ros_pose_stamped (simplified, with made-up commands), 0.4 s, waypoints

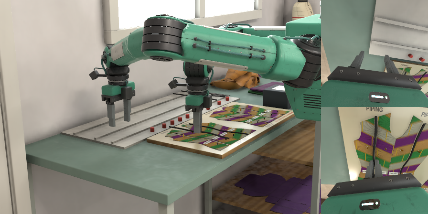R 417 200 46, 0 0 -100, 18 -98 0, 4. L 623 351 88, 0 1 -100, -9 -100 -1, 62. Base. Camera -311 1580 532, 52 -82 -25, -85 -53 -2
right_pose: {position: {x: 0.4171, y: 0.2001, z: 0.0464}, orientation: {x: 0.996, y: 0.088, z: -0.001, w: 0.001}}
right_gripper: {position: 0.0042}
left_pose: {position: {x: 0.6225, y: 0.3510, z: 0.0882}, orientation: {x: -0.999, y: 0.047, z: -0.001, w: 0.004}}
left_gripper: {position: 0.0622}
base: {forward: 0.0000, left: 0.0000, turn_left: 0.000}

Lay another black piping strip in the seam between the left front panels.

right_pose: {position: {x: 0.4171, y: 0.1985, z: 0.0464}, orientation: {x: 0.997, y: 0.083, z: -0.003, w: 0.000}}
right_gripper: {position: 0.0002}
left_pose: {position: {x: 0.6226, y: 0.3507, z: 0.0882}, orientation: {x: -0.999, y: 0.041, z: -0.002, w: 0.000}}
base: {forward: 0.0001, left: 0.0002, turn_left: 0.000}
